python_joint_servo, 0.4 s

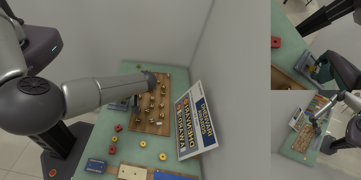R joints 34 101 64 88 -56 75 -149, 393 137 65, -2 40 -92, -100 -5 0, 11, tips 15 28 125, 16 63 126, 7 45 64, -10 42 57, -22 41 52. Torso joints 868. Base. Camera 546 -294 610, -14 67 -73, 98 22 1
arm.servo_j([0.600, 1.760, 1.109, 1.530, -0.986, 1.309, -2.599])
arm.gripper.move(0.011)
arm.move_thumb(0.015, 0.028, 0.125)
arm.move_index(0.016, 0.063, 0.126)
arm.move_middle(0.007, 0.045, 0.064)
arm.move_ring(-0.010, 0.042, 0.057)
arm.move_little(-0.022, 0.041, 0.052)
torso.move(0.868)
base.move(0.000, 0.000, 0.000)

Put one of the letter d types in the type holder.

arm.servo_j([0.614, 1.789, 1.087, 1.520, -1.001, 1.275, -2.620])
arm.gripper.move(0.000)
arm.move_thumb(0.016, 0.038, 0.123)
arm.move_index(0.017, 0.053, 0.123)
arm.move_ring(-0.011, 0.042, 0.057)
arm.move_little(-0.021, 0.041, 0.052)
